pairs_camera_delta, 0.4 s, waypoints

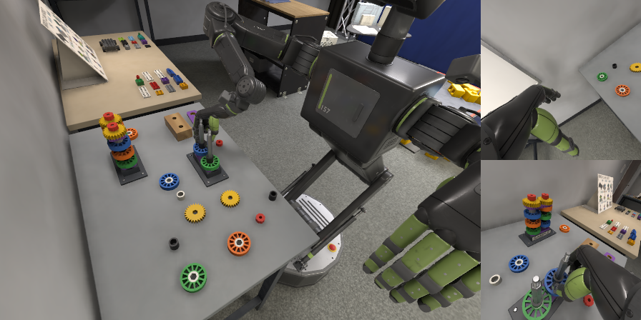R -121 -59 713, -28 88 39, -85 -42 32, 10, tips 15 28 124, 15 62 126, 7 43 68, -10 40 60, -20 38 54. L 203 104 278, -7 70 71, 84 -34 41, 96, tips 15 12 123, 21 -106 124, 4 -106 125, -13 -107 122, -28 -104 102. Base. Camera 565, 7 -70 -71

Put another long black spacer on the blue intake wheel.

R: position x=+0 y=-1 z=+0 grip=+28 thumb thumb_x=+0 thumb_y=-22 thumb_z=+0 index index_x=+0 index_y=+24 index_z=-1 middle middle_x=+0 middle_y=+0 middle_z=+2 ring ring_x=+0 ring_y=+0 ring_z=+3 little little_x=+0 little_y=+0 little_z=+2 | L: position x=+0 y=+0 z=+0 | base forward=+0 left=+0 turn_left=+0.0
